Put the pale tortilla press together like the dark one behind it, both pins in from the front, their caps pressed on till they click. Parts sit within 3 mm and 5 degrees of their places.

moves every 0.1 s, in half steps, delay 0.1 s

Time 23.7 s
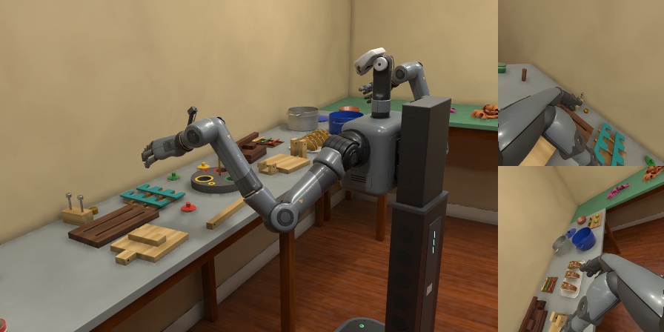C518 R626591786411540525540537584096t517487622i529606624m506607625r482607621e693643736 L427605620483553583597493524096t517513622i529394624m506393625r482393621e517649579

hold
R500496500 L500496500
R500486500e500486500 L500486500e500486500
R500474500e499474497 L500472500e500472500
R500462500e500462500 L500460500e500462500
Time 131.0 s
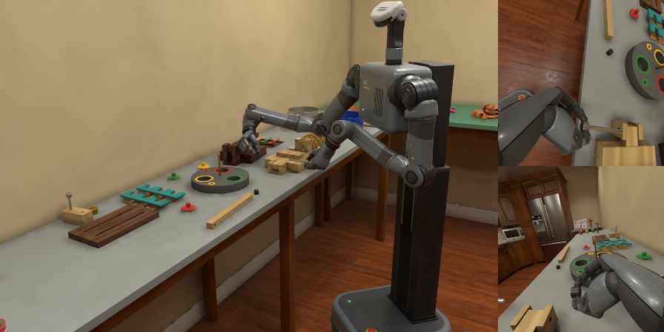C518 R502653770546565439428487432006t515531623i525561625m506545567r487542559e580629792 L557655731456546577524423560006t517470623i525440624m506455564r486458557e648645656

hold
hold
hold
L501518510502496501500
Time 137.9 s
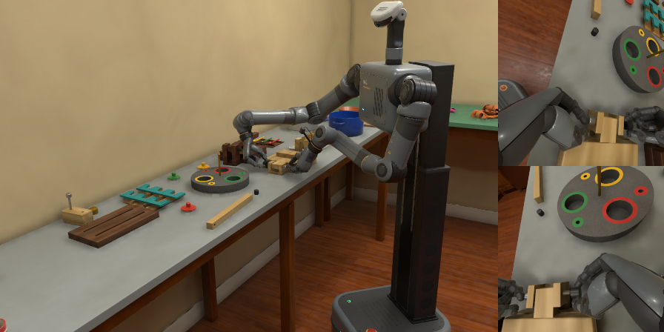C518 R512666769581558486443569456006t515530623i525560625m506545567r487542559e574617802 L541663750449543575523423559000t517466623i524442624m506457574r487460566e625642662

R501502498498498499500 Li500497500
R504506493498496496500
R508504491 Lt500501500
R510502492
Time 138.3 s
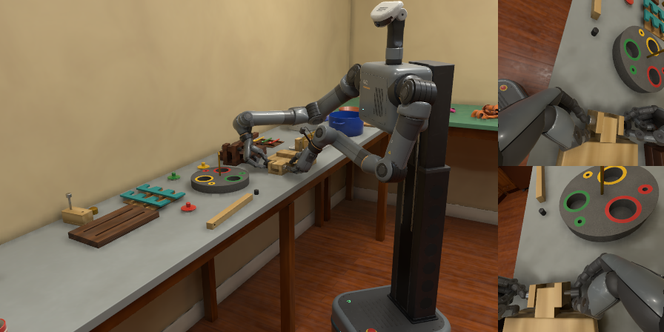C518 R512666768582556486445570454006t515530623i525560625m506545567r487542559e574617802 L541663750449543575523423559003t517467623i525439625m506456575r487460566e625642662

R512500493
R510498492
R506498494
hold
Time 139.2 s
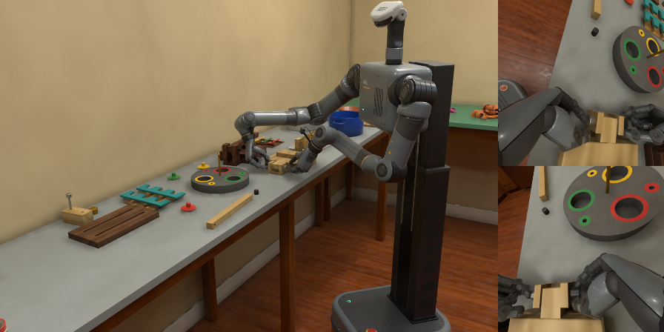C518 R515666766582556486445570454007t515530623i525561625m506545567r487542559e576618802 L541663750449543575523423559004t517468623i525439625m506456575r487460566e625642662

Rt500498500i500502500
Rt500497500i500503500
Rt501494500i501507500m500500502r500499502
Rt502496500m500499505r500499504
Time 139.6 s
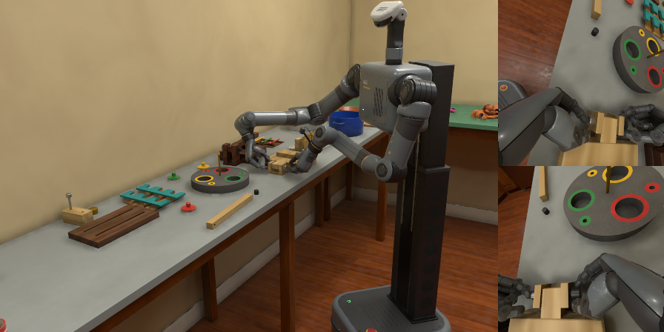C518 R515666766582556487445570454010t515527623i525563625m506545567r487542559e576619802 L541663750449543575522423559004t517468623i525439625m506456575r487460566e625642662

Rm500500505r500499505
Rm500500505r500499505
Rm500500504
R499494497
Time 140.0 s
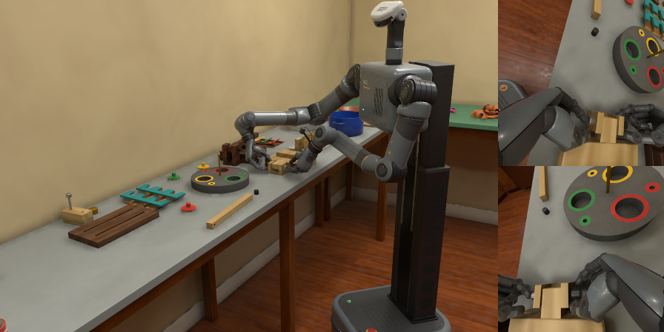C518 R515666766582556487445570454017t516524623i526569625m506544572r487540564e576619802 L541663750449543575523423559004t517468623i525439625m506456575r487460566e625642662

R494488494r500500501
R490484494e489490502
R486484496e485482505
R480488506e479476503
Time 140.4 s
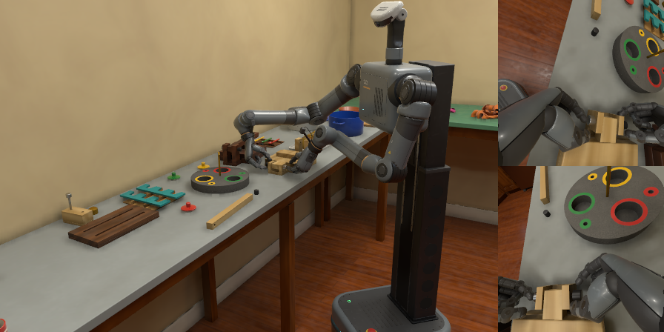C518 R514664765582556487445570454017t516523623i526569625m506544575r487540566e574618802 L541663750449543575523423559004t517468623i525439625m506456575r487460566e625643662

R478494516t500504500i499495500e478478500
R485498526t500505500i499494500
R499500528i499494500
R507502526t500504500i499495500 Li500499500
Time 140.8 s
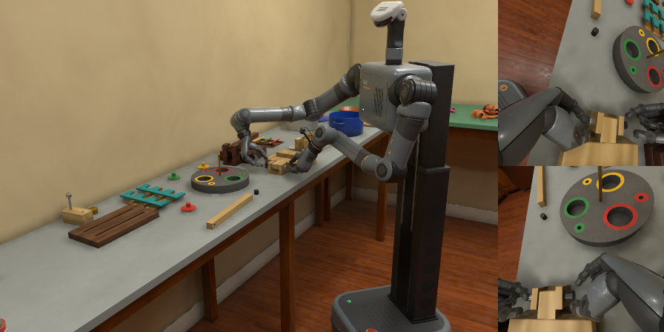C518 R510663768582556486445570454013t517526623i525566625m506544575r487540567e571613803 L541663750449543575523423559004t517468623i525440625m506456575r487460566e625643662

R511506519t500504500
R511506509t500504500
R509506501t501503499i500496498 Li500499501
R507502497t500501500i500500499
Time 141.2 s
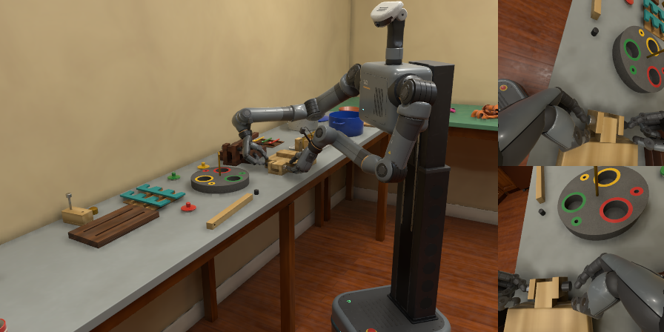C518 R512664773582556486445570454005t517531623i525561625m506544575r487540567e573614805 L541663750449543575523423559004t517468623i525439625m506456575r487460566e625643662

Ri500501500
R501500498
hold
hold
R501500498 L499502502
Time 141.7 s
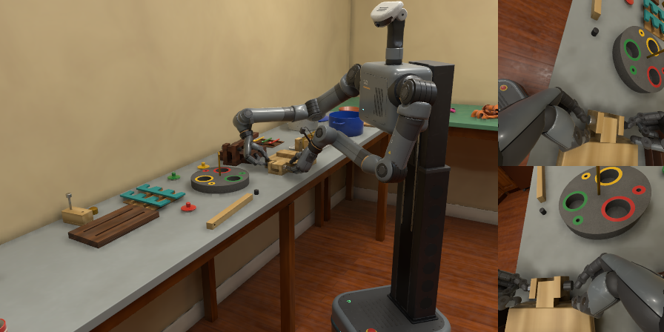C518 R513664772582556486445570454005t517532623i525561625m506544575r487540567e574614805 L541663750449543575523423559004t517468623i525439625m506456575r487460566e625643662

R502500497 L496502502i500500499
R505500496 L494502506e487496499
R508500495 L490502508e479494496
R510502492 L488500511e480494501
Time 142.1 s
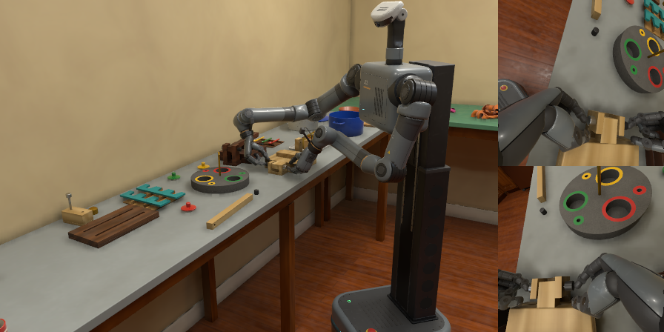C518 R513664772581556486444569455005t517532623i525561625m506544575r487540567e574614806 L540664750449543575522423560003t517468623i525440624m506456575r487460566e624642662

R514504490 L485498512i500498501e484496506
R518504487 L484496514e480494506
R521504485 L482496517i501496502e476492504
Li501495503e478492505
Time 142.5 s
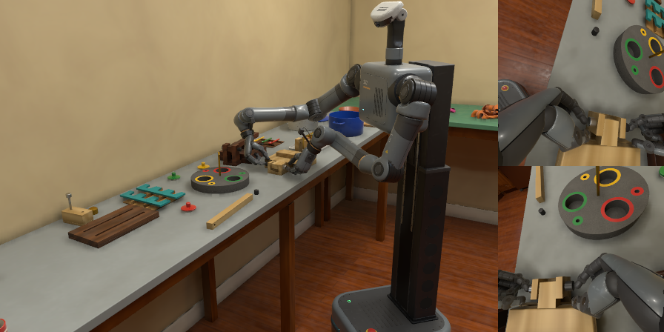C518 R513663772580558486443569456005t517532623i525562625m506544575r487540567e575614806 L540665750449544574521423561002t517468623i524443623m506456575r487460566e621642661

Li501493503
Ri500498500 Li501492503
Li501491503
Li501490504
R521508482i500497500 Li501489504
hold
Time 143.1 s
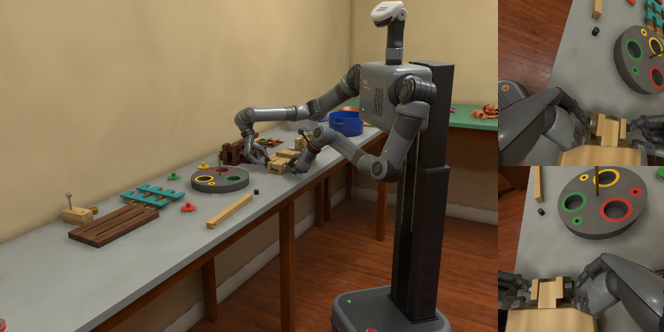C518 R513663772580558486442569457005t517531623i525562625m506544575r487540567e575614807 L540665750449544574521423561002t517468623i524443623m506456575r487460566e620641661

Li501488503
Ri500497500 Li501488503
Li501487503
Ri500497500 Li501487503
Li501486503
Ri500496499
R521508485 Li501485503
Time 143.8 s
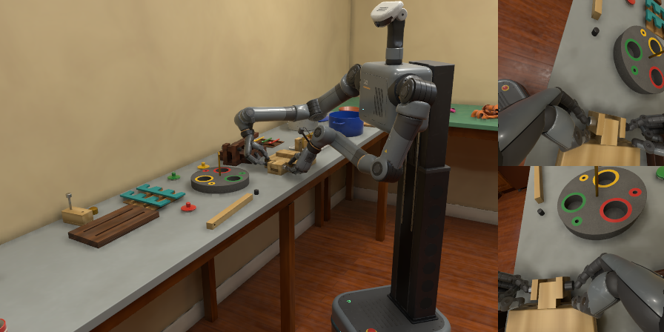C518 R513663772580558486442569457005t517531623i525561625m506544575r487540567e575614807 L540664750449544574521423561003t517468623i525442624m506456575r487460566e620641661

R514508490 L491498511i501485504e502500508
R508506495 L498498506e515504507
R499504502 L504500500e520506506
R493502507t500498500i500501500 L509500494i500497500e523506501
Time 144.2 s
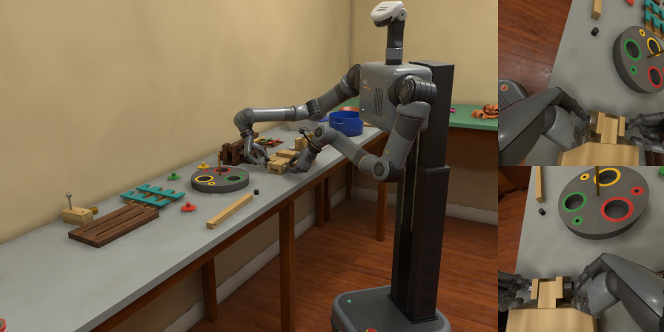C518 R513664772581557486444569455003t517531623i525559625m506544575r487540567e575614806 L540664751449543574522423560009t517468623i526430628m506456575r487460566e622642661

R487502506t500492500i501510500 L513498491i500505499
R489506495 L510500492i499510497
R489510488500498500500i501508500 Li499509498
R490510486
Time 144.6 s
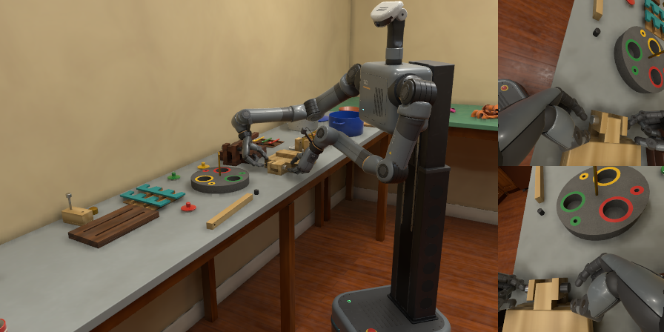C518 R511665772582556486445570454014t517525624i525567624m506544575r487540567e572614804 L542664749449543575523423559006t517468623i525435626m506456575r487460566e625643661

R503508485
R515502484
R521500485
R520498487
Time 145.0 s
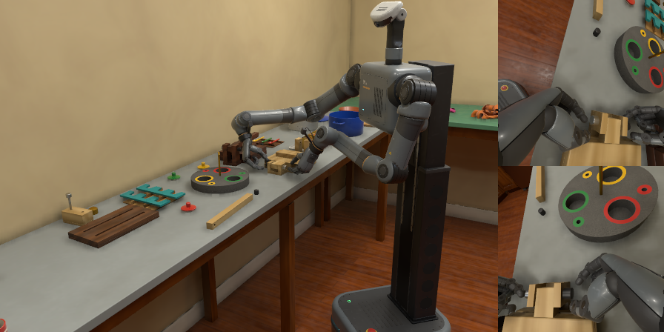C518 R512666769582556487445570454016t517524623i526569625m506544575r487540567e572615803 L542664749449543575523423559004t517468623i525439625m506456575r487460566e626643661

R513498491
hold
hold
hold
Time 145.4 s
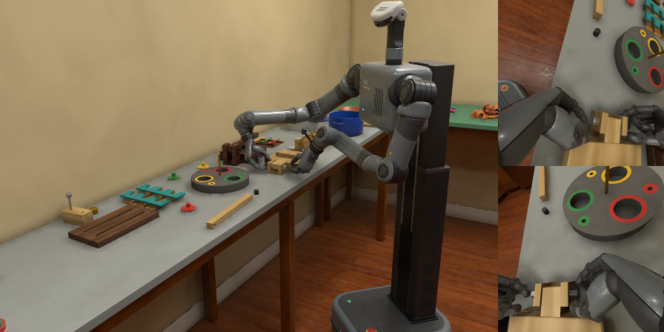C518 R514666767582556487445570454016t517524623i526569625m506544575r487540567e574616804 L542664749449543575523423559004t517468623i525439625m506456575r487460566e626643661

hold
L502498501
hold
hold
hold
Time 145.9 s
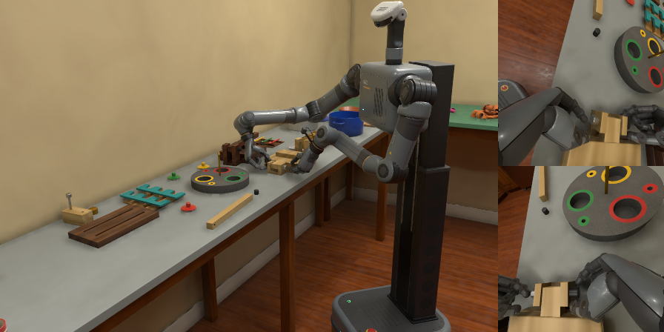C518 R514666767582556487445570454016t517524623i526569625m506544575r487540567e574616804 L542664749449543575523423559004t517468623i525439625m506456575r487460566e625643661

Rt500506500i499496500
hold
hold
Rt500504500i499496500
Rt500504500i500496500
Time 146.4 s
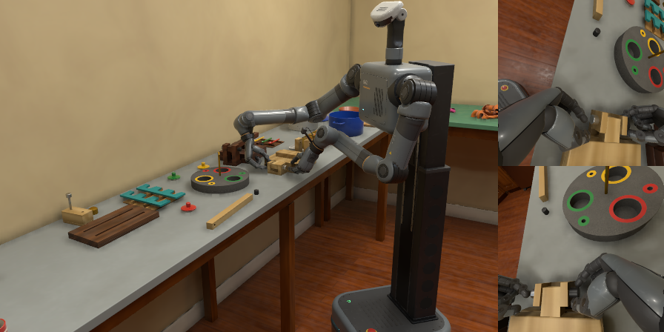C518 R514666767582556487445570454009t517529624i525565625m506544575r487540567e574616804 L542664749449543575523423559004t517468623i525439625m506456575r487460566e626643661

Rt500504500i500496500
Rt500501500i500499500
Rt501505498i500495498m500500499r500500499
Rt501510497i499491497m500500497r500500497
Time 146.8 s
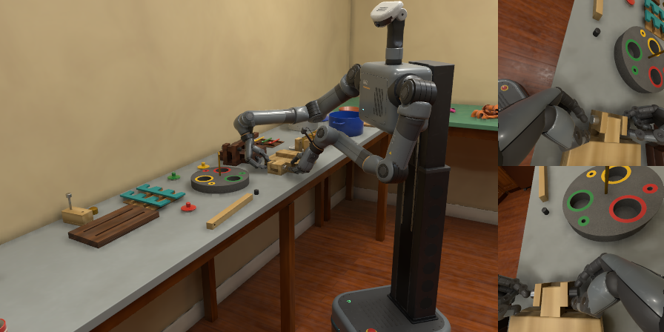C518 R514666767582556487445570454007t516530624i525563625m506544575r487540567e574616804 L542664749449543575523423559004t517468623i525439625m506456575r487460566e626643661

Rt501512496i499490496
R500500500i499490497m500500497r500500497
R497500501t502511497i499490497m500500497r500500497
R495500504m500500497r500500497
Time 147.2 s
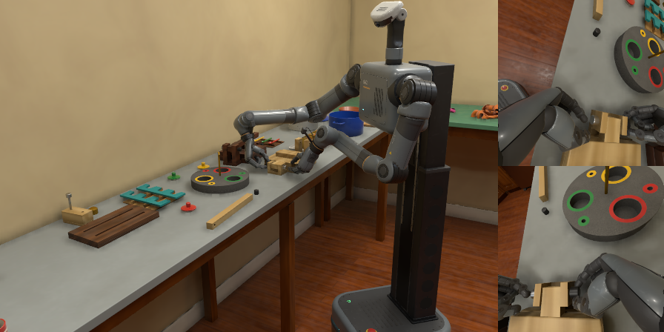C518 R514666767582556487445570454005t516532623i525562624m506544571r487540563e574616804 L542664749449543575523423559004t517468623i525439625m506456575r487460566e626643661

R495502504m500500497r500500497
R495500504
Rm500500497r500501497
R496500502
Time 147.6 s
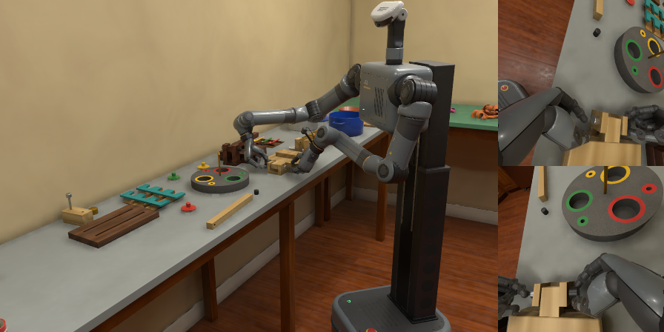C518 R513666768582556487445570454005t516532623i525562624m506544568r487540560e574615804 L542663749449543575523423559004t517468623i525439625m506456575r487460566e626643661

hold
Rm500500497r500501499
Rt501506499i500495499m500500499
Rt500499500i500499500m500500501r500500501
Ri500501500r500499501
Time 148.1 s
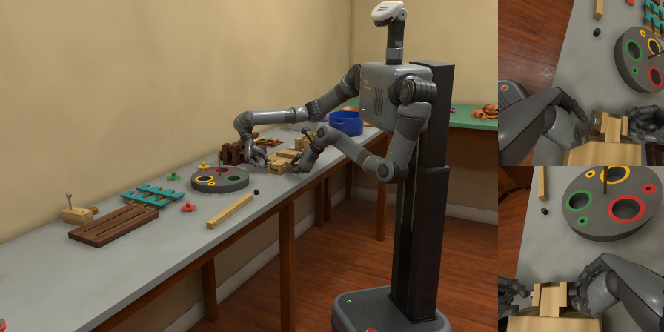C518 R513666768582556487445570454005t516531623i525562625m506544564r487542557e574615804 L542663749449543575523423559004t517468623i525439625m506456575r487460566e626643661

Rt500499500i500502500
Rt500499500i500503500
Rt500498500i500503500
Rt500495500i500504500m500500503r500500503
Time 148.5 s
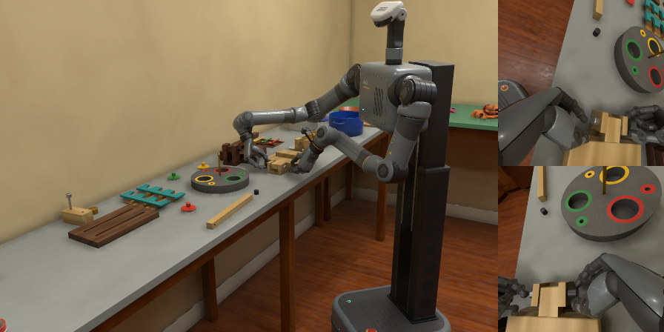C518 R513666768582556487445570454009t516529624i525564625m506544566r487541558e573615804 L542664749449543575523423559004t517468623i525439625m506456575r487460566e625643661

Ri500504500m500500506r500499505
Rm500500506r500499506
Rt501498500m500500505r500500505
Rm500500503
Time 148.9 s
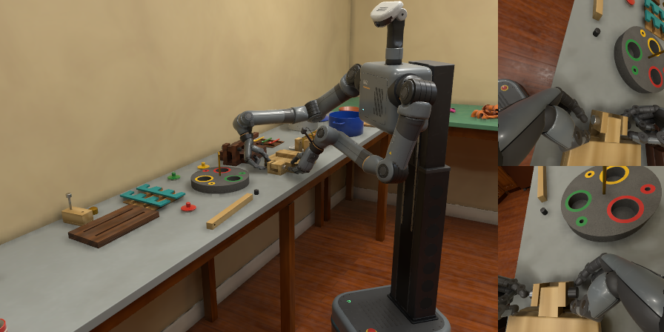C518 R513666768582556487445570454015t516524624i525568625m506544572r487540564e573615804 L542664749449543575523423559004t517468623i525439625m506456575r487460566e625643661

Rr500500502
R491492506m500500501r500500501 L503492492499502502500
R476480518501500503500 L510476478496506502500
R472452525503500509500 L499462461491516503500
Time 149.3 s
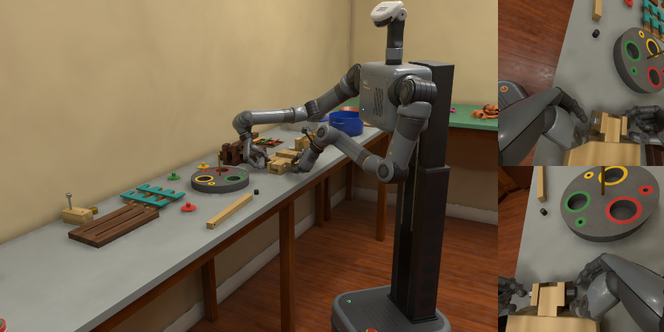C518 R512665769582556487445570454016t517524624i525569625m506544574r487540566e573615804 L543662748450543575524423560004t517468623i525439625m506456575r487460566e626643661

R479420525505500518500 L476454449481528507500
R483402530507498526500 L459448442474536512500e443482444
R481404540509498530500 L454446442472538513500e437474443
R475414553508498531500 L456448443471538512500e439470447
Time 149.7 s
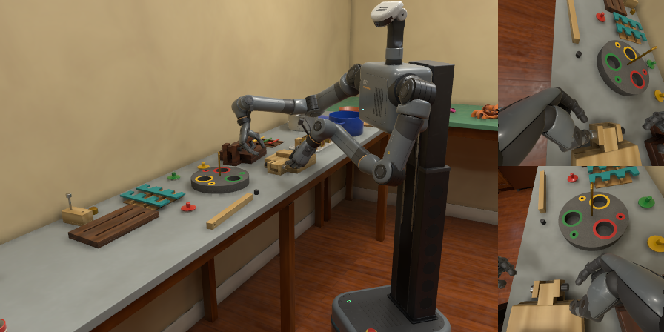C518 R506648775572569491435562456016t517524624i525569625m506544575r487540566e573610809 L538652737464552577542435563004t517468623i525439625m506456575r487460566e620641651

R468428565508498531500 L456450446469536511500e439466454
R464442574509498530500 L457450449469534508500e439460458
R460452581509498530500 L459450450467534507500
R457460586510498528500 L464454453470530507500
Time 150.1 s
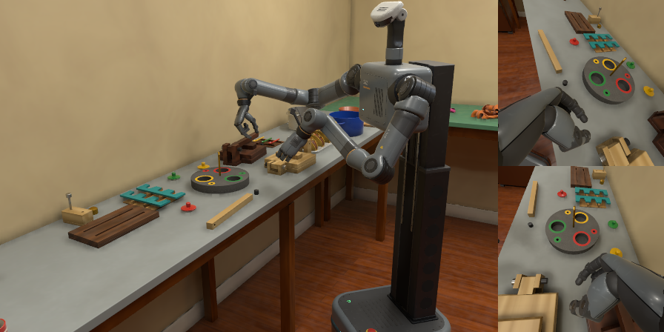C518 R499634790554584497423548459016t517524624i525569625m506544575r487540566e576603816 L529642725480567571563453562004t517468623i525439625m506456575r487460566e607634641

R457468586509498527500 L471466464476524504500
R455474588509498530500 L481478478484514502500
R454482590509498530500 L494490491
R456488591511498531500
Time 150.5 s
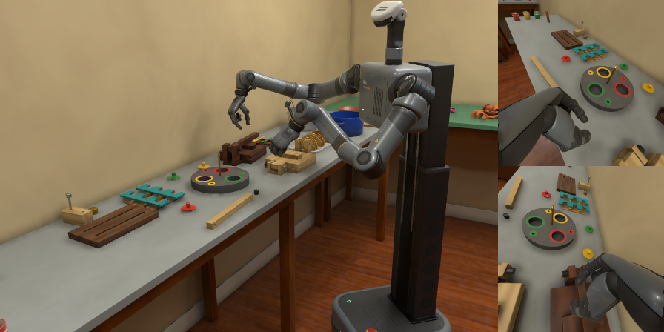C518 R488628809535594503415533460016t517524624i525569625m506544575r487540566e577598820 L524636718488577563573464558004t517468623i525439625m506456575r487460566e598626636

R456494591512498534500 L502500501500500500500
R459514586511498538500
R466538575513498542500
R477554559513498539500
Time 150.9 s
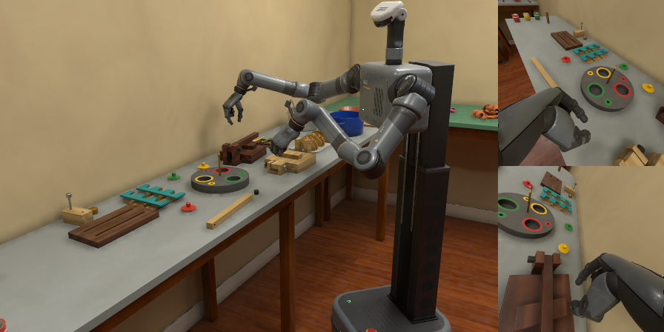C518 R478629828510599511409513460016t517524624i525569625m506544575r487540566e579596822 L524636718488577563573464558004t517468623i525439625m506456575r487460566e598626636

R486554536510500533500 L500500500
R494540517506500523500
R500518504
hold
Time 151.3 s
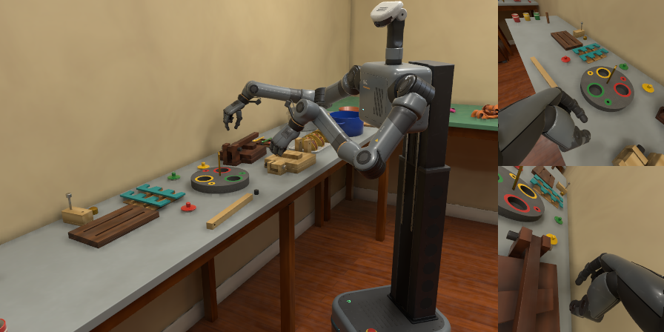C518 R474638835489598517409497460016t517524624i525569625m506544575r487540566e586604823 L524636719488577563573464558004t517468623i525439625m506456575r487460566e598626636

R499502497
hold
hold
Lt500501501i500498501m500500501
Lt499510502i501487502m500499511
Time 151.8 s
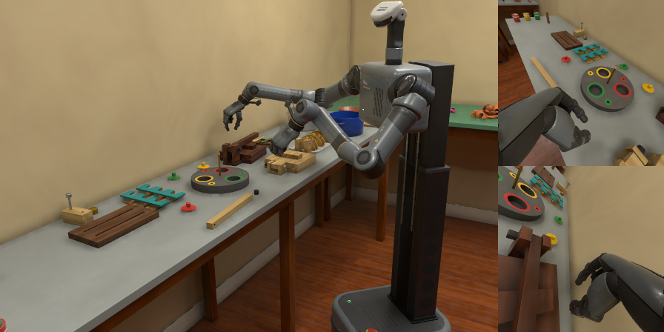C518 R474639835489598517409497460016t517524624i525569625m506544575r487540566e587604823 L524636718488577563573464558004t517468623i525439625m506456575r487460566e598626636

Lt499526502i502476502m500486533
Lt500534500i503466499m500456546
Lt501534497i503473498m500442537
Lt501522496i502482497m500450516
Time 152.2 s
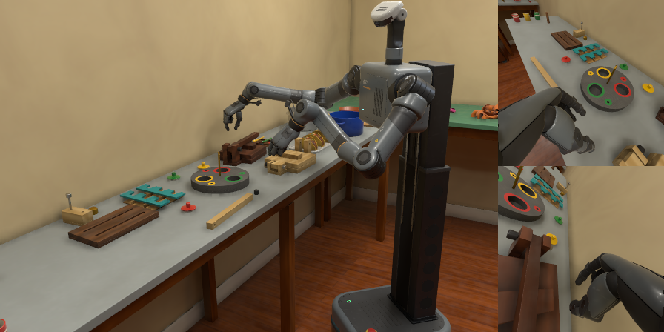C518 R474639835489598517409497460016t517524624i525569625m506544575r487540566e587604823 L524636718488577563573464558045t516490626i527415628m506444608r487460566e598626636

Lt500512497i501489497m500478502
Lm500490499
hold
L494502491496506502500t500494502i499507501m500505500
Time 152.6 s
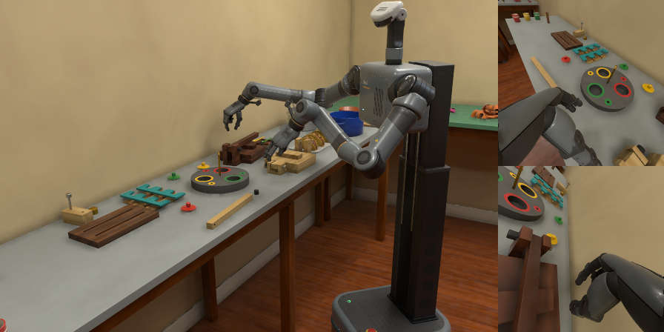C518 R474639835489598517409497460016t517524624i525569625m506544575r487540566e587604823 L524636718488577563573464558096t517512622i529395624m506396625r487460566e598626636

L482506476488514504500t500489502i499512501m500512500
L469508459478522505500i499511501m500512500
L459512445472530506500t500489500i499511500m500512500
L453514439470534507500t500490500i499511500m500512500
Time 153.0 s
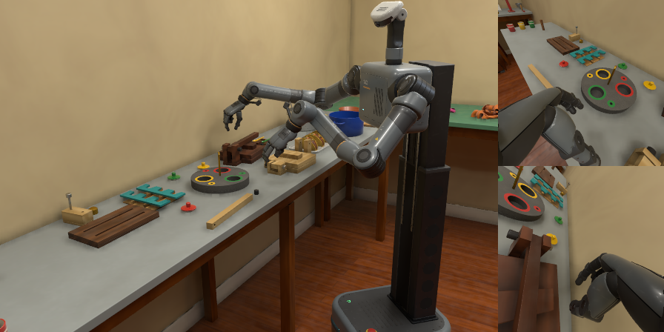C518 R474639835489598517409497460016t517524624i525569625m506544575r487540566e587604823 L521637714492582556579471554082t517503624i528406625m506404625r487460566e596623632

L452514438467536507500t500490500i499510500m500512500
L452514438466536509500t500489500i499510500m500512500e480452461
L453514439466536509500t500490500i499509500m500505500
L453514436466536509500t500491500i500505500m500505500
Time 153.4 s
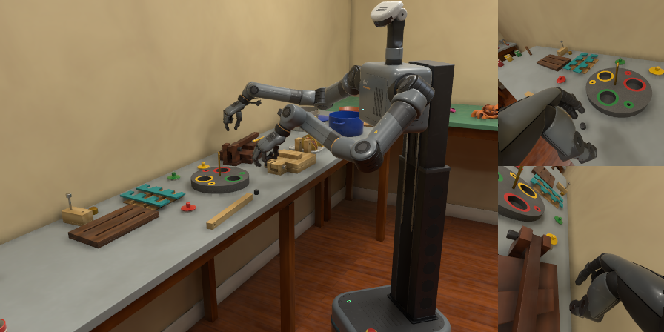C518 R474639835489598517409497460016t517524624i525569625m506544575r487540566e587604823 L511641700500593536592486536057t517492624i527418625m506419625r487460566e592614624

L453516436467536507500t500501500i500501500m500502500
L455516438467536507500t500497499i500503499m500506499r500500499
L455516438466536509500t500497500i500502500m500502500r500500501
L456516439466536509500t500497500i500503500m500501500r500499500
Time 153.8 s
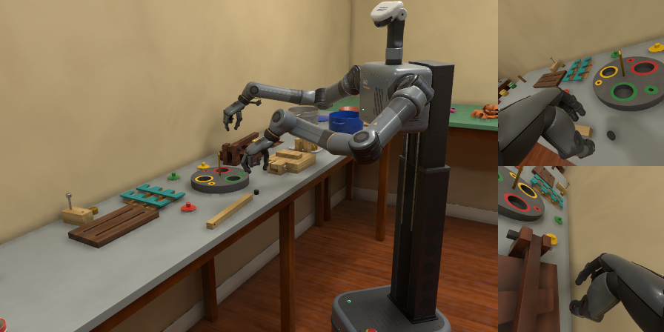C518 R474639835489598517409497460016t517524624i525569625m506544575r487540566e587604823 L500644685501599511599498511046t517486624i526423625m506424625r487460566e589606618

L456516439467536507500t500493499i500504499m500503499r500500498
L455516438467536507500t500499500i500499500m500499500r500501500
L455518438466536509500i500498500r500500501
L456518439467536510500
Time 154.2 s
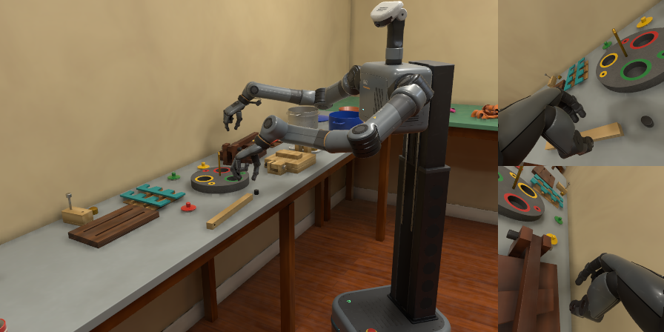C518 R474639835489598517409497460016t517524624i525569625m506544575r487540566e587604823 L490648671495599486599503484037t517480623i526427624m506427624r487460565e587600616

L458518440469536508500
L462514447471530508500
L472512458477524506500e492482497
L481508474486516503500
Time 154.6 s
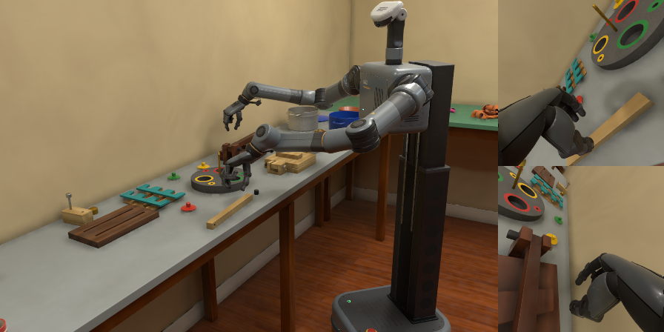C518 R474639835489598517409497460016t517524624i525569625m506544575r487540566e587604823 L481651657483593466591501459041t517482624i526425625m506424624r487459567e586596615

L493502488494506501500
hold
L502500501
L500500500500500500500
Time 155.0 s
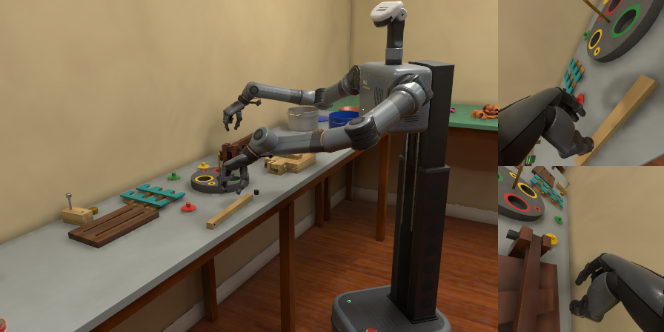C518 R474639835489598517409497460016t517524624i525569625m506544575r487540566e587604823 L478652654480590462588500452041t517482624i526425625m506424624r487459567e585594615

hold
L500512500
L499536497
L497556493
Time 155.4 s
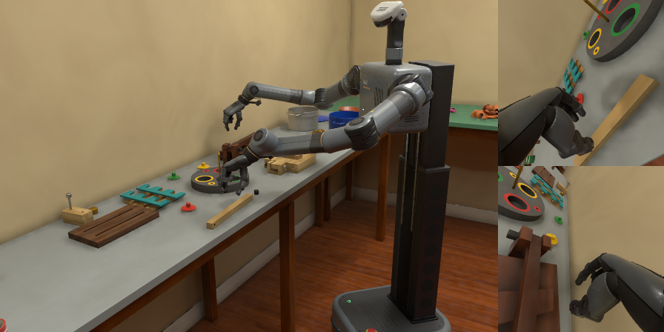C518 R474639835489598517409497460016t517524624i525569625m506544575r487540566e587604823 L478654654479590462588500452041t517482624i526425625m506424624r487459567e585595615

L497566491499498502500
L497562493
L497546493
L498526496
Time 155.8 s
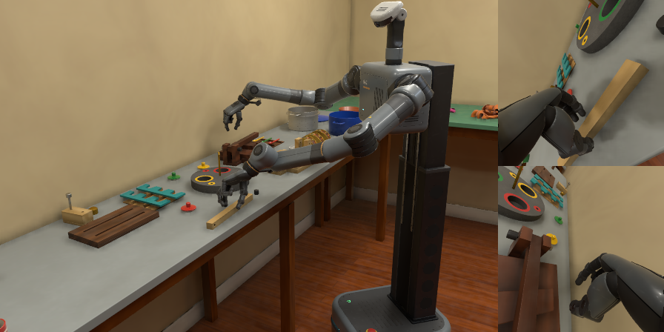C518 R474639835489598517409497460016t517524624i525569625m506544575r487540566e587604823 L477667652479590461588500453041t517482624i526425625m506424624r487459567e585601619

L499512497
hold
hold
hold
hold
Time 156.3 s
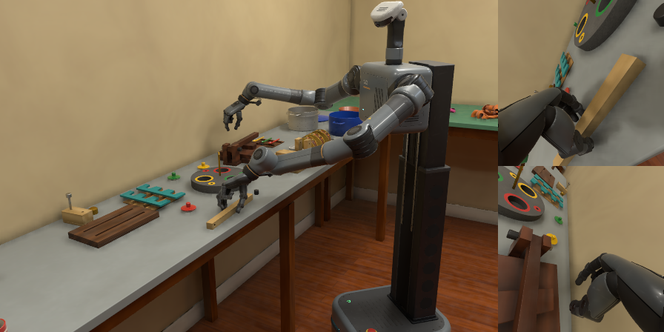C518 R474639835489598517409497460016t517524624i525569625m506544575r487540566e587604823 L477670652479590461588500453041t517482624i526424625m506424624r487459567e586603620

L500500500502500501500
L499500497t500497500i500503500m500503500
Lt500494500i500505500m500505500
Lm500505500
Lt500495500i500505500m500505500
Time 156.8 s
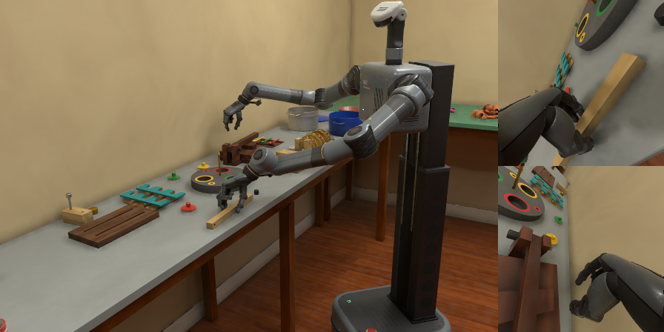C518 R474639835489598517409497460016t517524624i525569625m506544575r487540566e587604823 L477670651479590462588501453036t517479624i526427625m506427625r487459567e586603620

Lt500496500i500505500m500505500
Lt500496500i500505500m500505500
Lt500499500i500505500m500505500
Lt500501500i500505500m500505500
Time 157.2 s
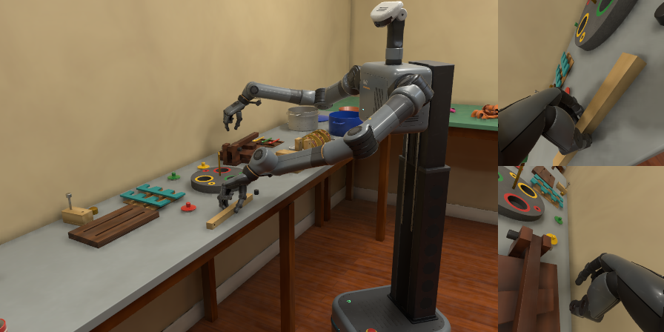C518 R474639835489598517409497460016t517524624i525569625m506544575r487540566e587604823 L477670651479590462588501453025t517474624i525433625m506433625r487459567e586603620

Li500505500m500500499
Lt500493498i500502499m500502499r500500499
Lt502479494i500506498m500507497r500500497
Lt503468489i499512496m500513495
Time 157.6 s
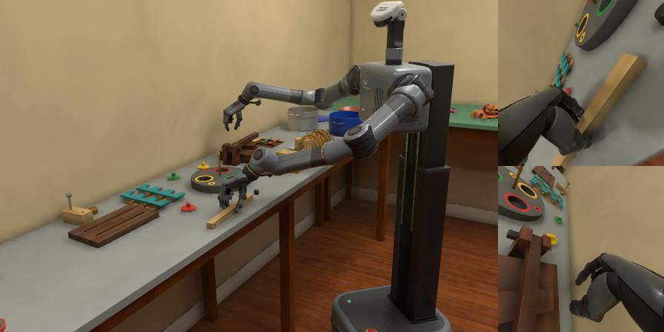C518 R474639835489598517409497460016t517524624i525569625m506544575r487540566e587604823 L477670651479590462588501453023t517475624i525437625m506435624r487459567e586603620

Lt504468488i499515495m500515494r500500497
Li499516494m500516493r500500497
Lr500500497
Lr500500497
Lr500500497
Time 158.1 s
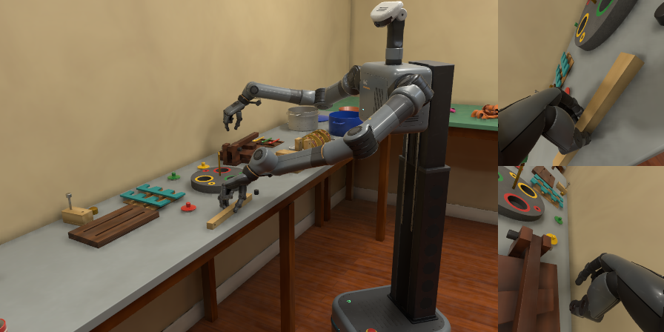C518 R474639835489598517409497460016t517524624i525569625m506544575r487540566e587604823 L477670651479590462588501453019t517471623i525436624m506436624r487459562e586603620

L500494500
L502476501r500499497
L503452502501502503500
L512428508502510511500
